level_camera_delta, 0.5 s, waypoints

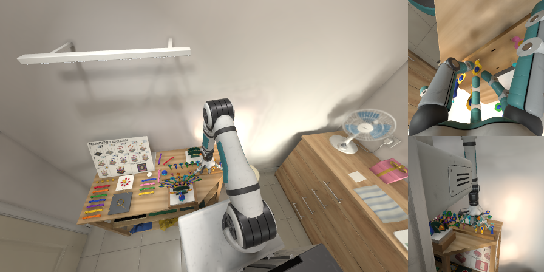R 34 959 535, 5 100 6, -14 -5 99, 22, tips 0 -19 147, 113 -37 129, 11 15 147, -11 15 147, -110 -35 132. Base. Camera 1037, 0 74 67, 100 0 0

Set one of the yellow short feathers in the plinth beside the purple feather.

R497521500500500500501t500500500i500500500m500500500r499499500l496499496 B500500500
